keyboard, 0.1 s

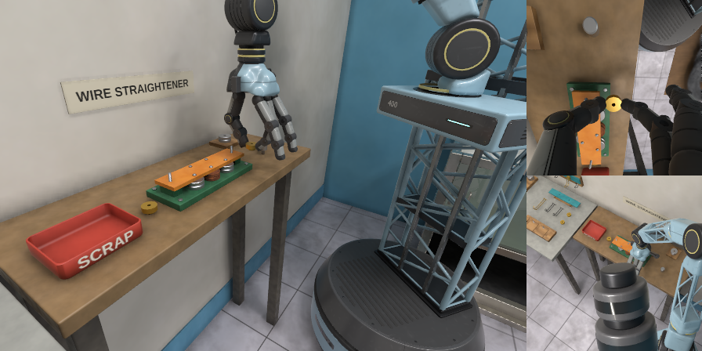R -18 222 654, 3 100 -2, 84 -4 -54, 23, tips 0 -25 175, 30 95 177, 0 21 177, -30 95 176. Camera 307, 2 43 90, 100 -4 0

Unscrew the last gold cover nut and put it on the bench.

> d8 f9 s2 e10 x15
